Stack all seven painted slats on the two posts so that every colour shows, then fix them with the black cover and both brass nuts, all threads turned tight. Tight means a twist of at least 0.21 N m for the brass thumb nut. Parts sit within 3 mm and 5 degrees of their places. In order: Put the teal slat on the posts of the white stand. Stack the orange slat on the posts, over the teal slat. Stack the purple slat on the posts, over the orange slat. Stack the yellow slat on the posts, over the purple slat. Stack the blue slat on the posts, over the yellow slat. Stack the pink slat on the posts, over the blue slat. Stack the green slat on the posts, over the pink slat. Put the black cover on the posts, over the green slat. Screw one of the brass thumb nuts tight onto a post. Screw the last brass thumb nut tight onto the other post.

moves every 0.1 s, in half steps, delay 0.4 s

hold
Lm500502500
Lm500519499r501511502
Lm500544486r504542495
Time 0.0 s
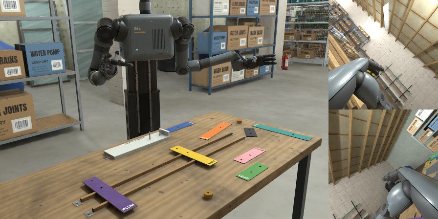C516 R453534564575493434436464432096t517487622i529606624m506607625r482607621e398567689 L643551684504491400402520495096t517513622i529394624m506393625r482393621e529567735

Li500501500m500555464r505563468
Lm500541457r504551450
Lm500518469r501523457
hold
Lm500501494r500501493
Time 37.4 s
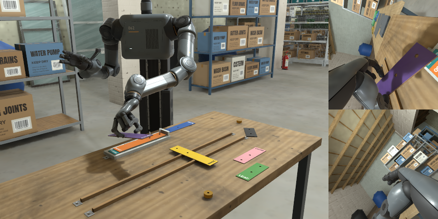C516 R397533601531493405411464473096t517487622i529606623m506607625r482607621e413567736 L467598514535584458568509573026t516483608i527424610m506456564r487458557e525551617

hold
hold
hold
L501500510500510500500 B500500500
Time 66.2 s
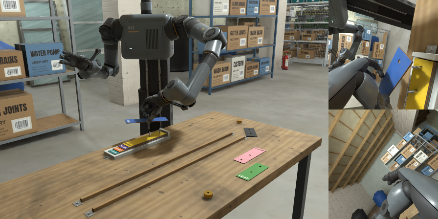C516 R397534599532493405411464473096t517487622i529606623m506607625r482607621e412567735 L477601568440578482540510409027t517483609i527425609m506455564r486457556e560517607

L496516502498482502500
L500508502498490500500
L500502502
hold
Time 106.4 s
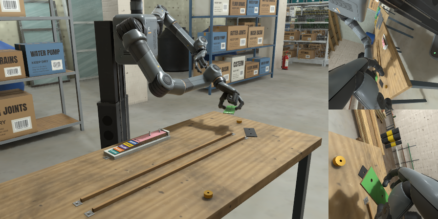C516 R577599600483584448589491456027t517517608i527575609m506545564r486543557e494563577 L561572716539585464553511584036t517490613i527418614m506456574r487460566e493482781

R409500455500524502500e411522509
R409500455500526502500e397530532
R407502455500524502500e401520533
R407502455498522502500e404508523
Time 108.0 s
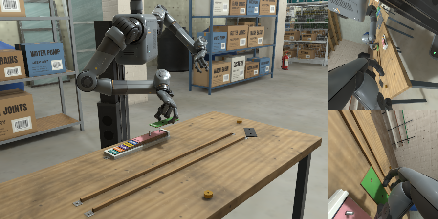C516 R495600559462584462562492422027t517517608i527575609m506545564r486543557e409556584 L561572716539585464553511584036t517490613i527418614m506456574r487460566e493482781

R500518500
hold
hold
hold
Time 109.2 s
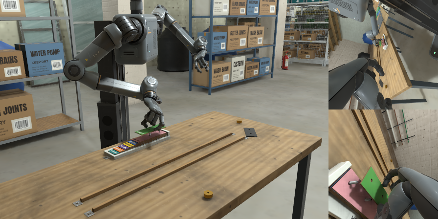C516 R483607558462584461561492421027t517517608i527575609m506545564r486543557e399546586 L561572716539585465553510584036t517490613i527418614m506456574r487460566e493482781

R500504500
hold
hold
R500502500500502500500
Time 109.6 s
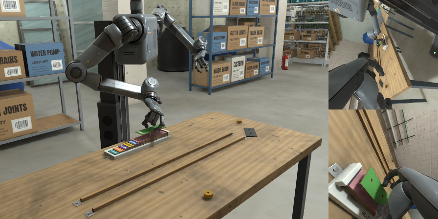C516 R483609562462584461561492421027t517517608i527575609m506545564r486543557e400548588 L561572716539585465553511584036t517490613i527418614m506456574r487460566e493482781

R500504498
R500506498
R500512500
R500522500
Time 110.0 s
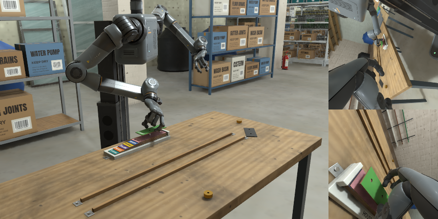C516 R483610563462584462561492421027t517517608i527575609m506545564r486543557e400548588 L561572716539585465553511584036t517490613i527418614m506456574r487460566e493482781

R500528500
R500520500
R498510500
R498506500
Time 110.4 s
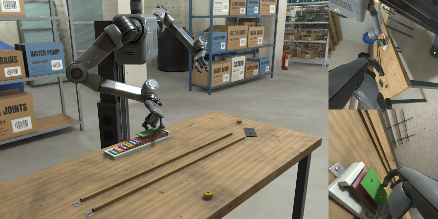C516 R483612562461584462560492421027t517517608i527575609m506545564r486543557e400549588 L561572716539585465553511584036t517490613i527418614m506456574r487460566e493482781

hold
hold
R500500498
hold
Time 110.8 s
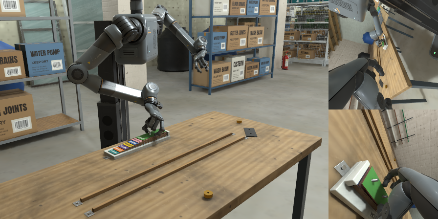C516 R483615563462584462560491421027t517517608i527575609m506545564r486543557e401550589 L560572716540585465553511584036t517490613i527418614m506456574r487460566e493482781

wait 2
Rt502513497i499488495
Rt501505499i500495498
Rt500499500i500501500
hold
Rt500498500i500502500
Rt500497501i500503501m500500501
Rt500494505i500506506m500499505r500498504
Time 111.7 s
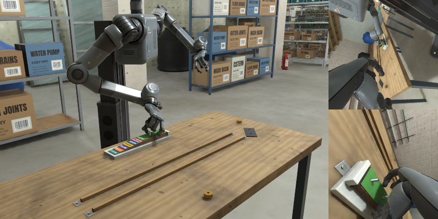C516 R483616562461584462560492421027t517516608i527575609m506545564r486543557e401550589 L561572716539585465553511584036t517490613i527418614m506456574r487460566e493482781

Ri500505505m500498507r500497506
Rt500497503m500499507r500498507
Rm500500506r500499506
hold
R500498500
R500492500m500500501
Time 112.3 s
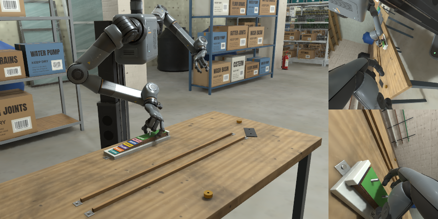C516 R483616562461584462560492421036t517511612i527582614m506544568r487541560e401550589 L561572716539585465553511584036t517490613i527418614m506456574r487460566e493482781

R500482500
R502472500
R518454503
R540440507
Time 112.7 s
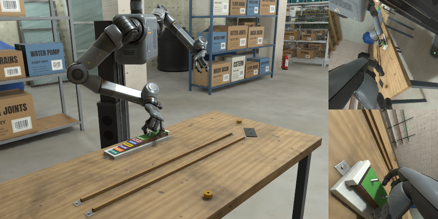C516 R483616562462584462560492421036t517510613i527582614m506544574r487540566e401550589 L561572716539585465553510584036t517490613i527418614m506456574r487460566e493482781

R567452513
R589476517e582576498
R601490518e600578498
R605496520e608568502
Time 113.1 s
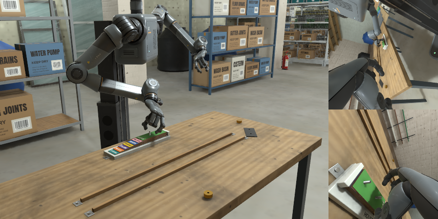C516 R484609563462584462560492421036t517510613i527582614m506544574r487540566e401549589 L560572716540585465553510584036t517490613i527418614m506456574r487460566e493482781

R603500520500496500500e606556504
R599502520500492500500e598542501
R601500522500486498500e590530497
R601500520500482498500
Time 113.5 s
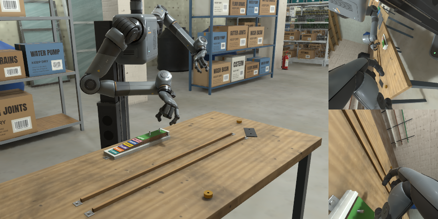C516 R502602566461584462560492421036t517510613i527582614m506544574r487540566e417564589 L560572716540585465553510584036t517490613i527418614m506456574r487460566e493482781

R601500520500478498500
R599500520500478498500
R599500520502478498500
R599500520502478500500
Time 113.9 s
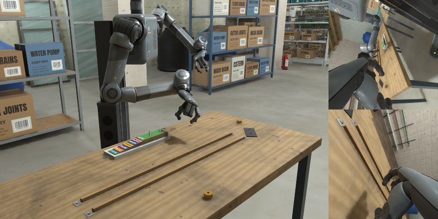C516 R525602571463584460565492424036t517510613i527582614m506544574r487540566e439574590 L561572716540585465553510584036t517490613i527418614m506456574r487460566e493482781

R601500520500478500500e577494492
R599500522500478498500
R599502520502478498500
R599502518502478498500
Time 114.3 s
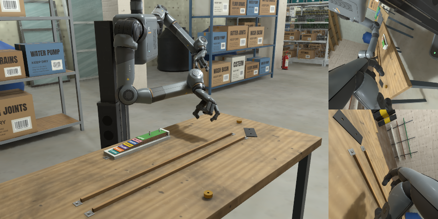C516 R547602575471584455576492436036t517510613i527582614m506544574r487540566e457576589 L561572716540585465553510584036t517490613i527418614m506456574r487460566e493482781

R599502518502478498500
R599504520502476498500e571474489
R597512517502476498500e572468479
R591524515502478498500e565468491
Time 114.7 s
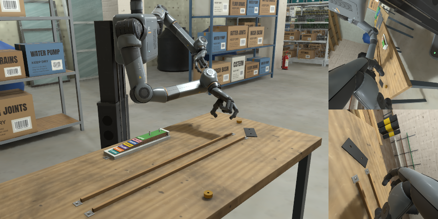C516 R570602580478584451586492449036t517510613i527582614m506544574r487540566e474574589 L561572716540585465553510584036t517490613i527418614m506456574r487460566e493482781

R565540511502482498500
R532550506502484498500
R508550503502488498500
R498538498500492498500
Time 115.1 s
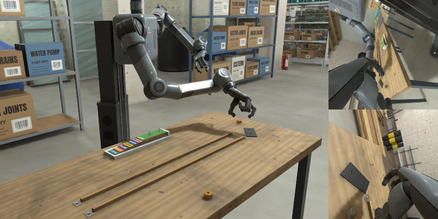C516 R592603584487584448593493465036t517510613i527582614m506544574r487540566e491569588 L561572716540585465553510584036t517490613i527418614m506456574r487460566e493482781

R496522498
R498510498
R500504500502498500500
hold
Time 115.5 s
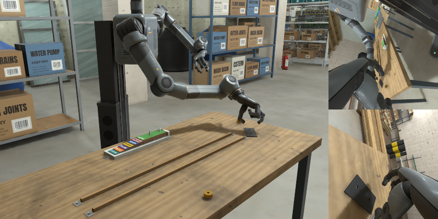C516 R602612586493585448597493475036t517510613i527582614m506544574r487540566e496566589 L561572716539585465553511584036t517490613i527418614m506456574r487460566e493482781

hold
R498514502
R498530504
R500530504
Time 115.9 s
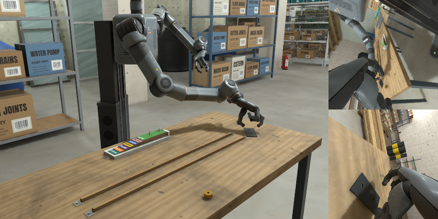C516 R602615586495585447597492478036t517510613i527582614m506544574r487540566e496566588 L561572716539585465553510584036t517490613i527418614m506456574r487460566e493482781

R500524500e506494494
R500518498e507492488
R500512498e507494490
Re504498494
